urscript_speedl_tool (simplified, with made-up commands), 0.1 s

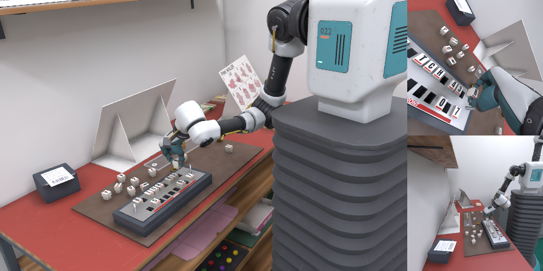R -132 534 1018, 14 97 21, -83 0 56, 10, tips 15 29 124, 15 64 125, 6 45 63, -10 42 56, -22 42 51. Base. Camera 637, -3 40 92, 100 7 0

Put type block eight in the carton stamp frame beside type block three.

speedl(in_tool([0.015, 0.000, 0.051, -0.02, 0.01, 0.05]), a=5)
rq_move(255)
set_thumb([0.000, 0.000, 0.000])
set_index([0.000, 0.000, 0.000])
set_middle([0.000, 0.000, 0.000])
set_ring([0.000, 0.000, 0.000])
set_little([0.000, 0.000, 0.000])
set_base([0.000, 0.000, 0.00])
